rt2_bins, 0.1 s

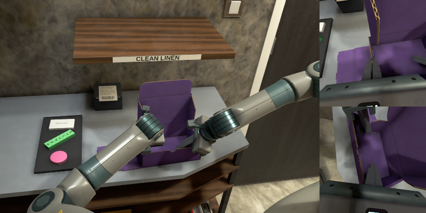R 645 -65 19, 53 23 -82, 79 -50 36, 0. L 689 87 19, 51 -10 -85, -19 -98 0, 2. Base. Camera -70 409 827, 72 -37 -59, -42 -90 6

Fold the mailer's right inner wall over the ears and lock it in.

0 128 128 128 128 128 128 255 128 128 128 128 128 128 255 128 128 128
